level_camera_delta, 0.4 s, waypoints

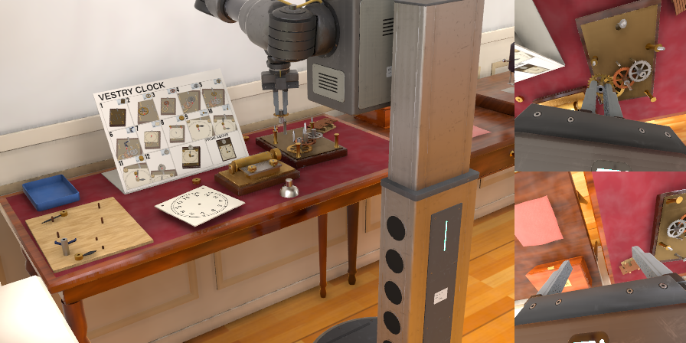R 382 510 1990, 0 100 0, -84 0 -54, 110. L 45 590 1858, 0 100 0, 100 0 5, 14. Base. Camera 738, -2 39 92, 100 5 0

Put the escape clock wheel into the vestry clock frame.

R500501500 L565519545501500500486 B500500500
